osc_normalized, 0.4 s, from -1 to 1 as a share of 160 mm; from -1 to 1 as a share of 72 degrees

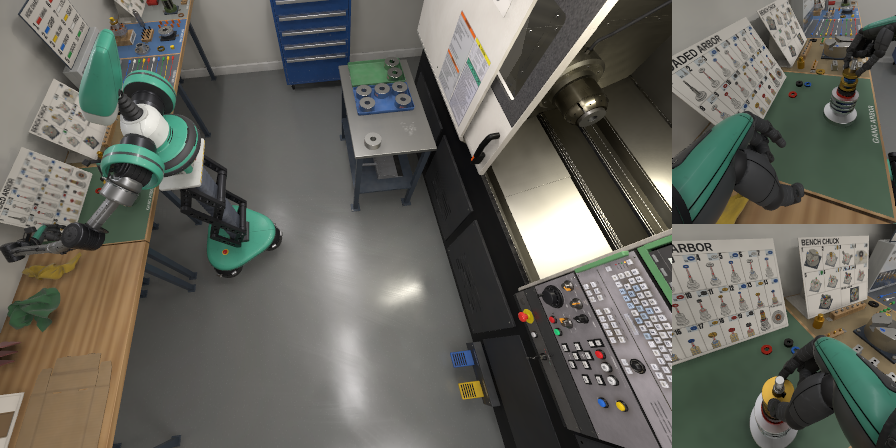R 402 -27 186, 38 34 -86, 66 -75 -1, 17, tips 15 23 124, 16 66 126, 7 45 63, -10 43 56, -22 42 51. L 497 273 202, -41 -28 -87, -57 82 1, 35, tips 15 -13 125, 15 -81 125, 7 -44 74, -10 -41 66, -21 -39 60. Base. Camera -684 943 1361, -4 -43 -90, -99 13 -2

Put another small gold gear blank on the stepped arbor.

[-0.002, 0.000, -0.058, 0.006, 0.000, -0.001, 0.95, 0.000, 0.000, 0.000, 0.000, 0.000, 0.000, 0.000, 0.000, 0.000, 0.000, 0.000, 0.000, 0.000, 0.000, 0.000, 0.000, 0.000, 0.000, 0.000, 0.000, 0.000, 0.28, 0.000, 0.000, 0.000, 0.000, 0.000, 0.000, 0.000, 0.000, 0.000, 0.000, 0.000, 0.000, 0.000, 0.000, 0.000, 0.000, 0.000, 0.000]
